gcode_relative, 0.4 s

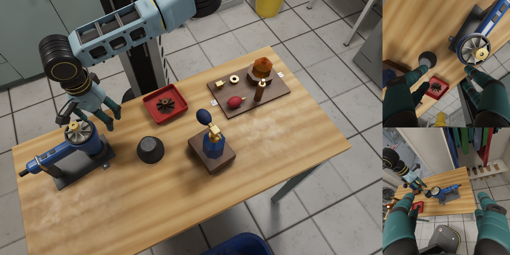R 414 -280 412, 58 56 -59, 45 -83 -34, 112, tips 19 -66 131, 19 66 131, -19 66 131, -19 -66 131. L 502 67 225, 0 0 -100, -34 -94 0, 65, tips 18 41 131, 19 -41 131, -19 -41 131, -19 41 131. Base. Camera 833 353 824, -46 -6 -89, -7 100 -4

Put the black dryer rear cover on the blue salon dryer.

T2 G91 G1 X3.3 Y65.4 Z-61.6 A0.2 B-0.2 C33.9 S63.4
T2 M100 (thumb) 0.0 -1.2 0.0
T2 M100 (middle) 0.0 1.4 0.0
T2 M100 (ring) 0.0 -1.4 0.1
